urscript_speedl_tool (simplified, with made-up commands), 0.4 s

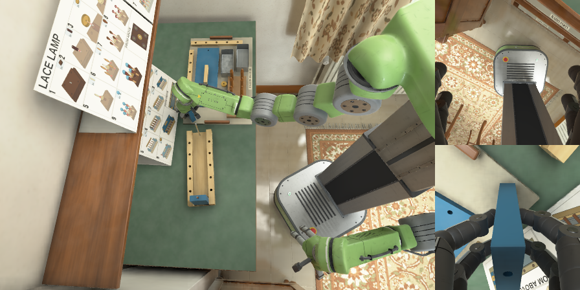R -226 1132 577, -13 98 16, -80 0 -61, 15, tips 19 -15 146, 18 16 146, -18 16 146, -18 -16 146. L 223 991 -25, 0 100 0, -46 0 89, 126, tips 18 74 147, 18 -74 147, -18 -74 147, -18 74 147. Base. Camera 1213, -8 94 33, 100 8 0

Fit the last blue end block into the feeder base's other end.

right: speedl(in_tool([-0.008, -0.001, -0.057, -0.01, 0.00, -0.04]), a=5)
right: rq_move(254)
right: set_thumb([0.000, 0.000, 0.000])
right: set_index([0.000, 0.000, 0.000])
right: set_middle([0.000, 0.000, 0.000])
right: set_ring([0.000, 0.000, 0.000])
left: speedl(in_tool([0.000, 0.000, 0.000, 0.00, 0.00, 0.00]), a=5)
left: rq_move(0)
left: set_thumb([0.000, 0.000, 0.000])
left: set_index([0.000, 0.000, 0.000])
left: set_middle([0.000, 0.000, 0.000])
left: set_ring([0.000, 0.000, 0.000])
set_base([0.000, 0.000, 0.000])
